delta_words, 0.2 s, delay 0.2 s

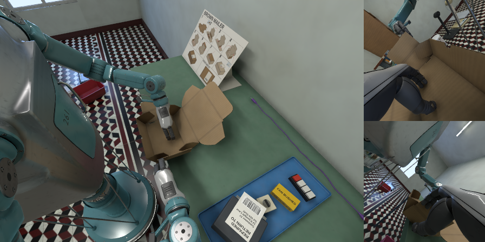R -74 578 210, -12 82 56, -34 -56 75, 50, tips 15 14 124, 21 79 125, 4 79 125. L -77 649 435, 9 100 1, -34 2 94, 48, tips 15 -16 124, 21 -80 125, 4 -79 125. Base. Camera 1467, -2 79 61, 100 2 0

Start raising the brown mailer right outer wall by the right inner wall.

R left 63 down 11 near 7 tipnear 12 ccw 4 tipright 10 open 1t500500500i500500500m500501500 L left 4 down 12 away 5 tipaway 0 open 19t503518500i500500500m500500500 B500500500
